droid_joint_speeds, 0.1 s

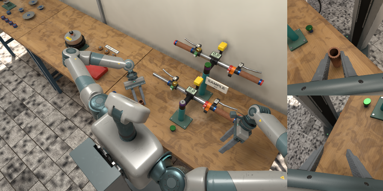R joints 118 51 -125 117 -49 79 -63, 412 -253 171, -47 19 -86, 83 43 -36, 71. L joints 86 83 -106 128 -57 62 -84, 328 276 81, -28 -65 -71, -92 39 0, 32. Torso joints 712. Base. Camera -108 -372 1279, 34 47 -82, 73 -68 -9

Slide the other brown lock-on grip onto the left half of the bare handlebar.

[0.00, 0.00, 0.00, 0.00, 0.00, 0.00, 0.00, 0.44, 0.11, 0.13, 0.15, 0.10, 0.09, 0.08, 0.24, 1.00, 0.000, 0.000, 0.000, 0.00]
